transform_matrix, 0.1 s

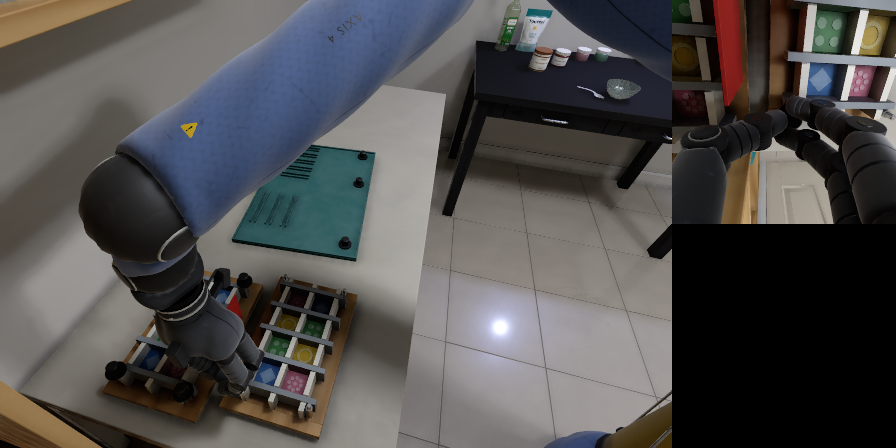R 505 -896 76, -2 12 -99, -36 92 12, 0, tips 0 -8 174, 15 11 178, -15 1 174. Base. Camera 598 -643 623, -58 -41 -70, -60 80 3
matrix: -0.932 -0.362 -0.018 0.505 -0.362 0.925 0.117 -0.896 -0.025 0.116 -0.993 0.076; gripper: 0.000; thumb: 0.000 -0.008 0.174; index: 0.015 0.011 0.178; middle: -0.015 0.001 0.174
base: 0.000 0.000 0.000

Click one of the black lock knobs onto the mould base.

matrix: -0.932 -0.362 -0.019 0.505 -0.362 0.926 0.111 -0.895 -0.023 0.111 -0.994 0.075; thumb: 0.000 0.005 0.168; index: 0.015 -0.005 0.171; middle: -0.015 -0.004 0.172
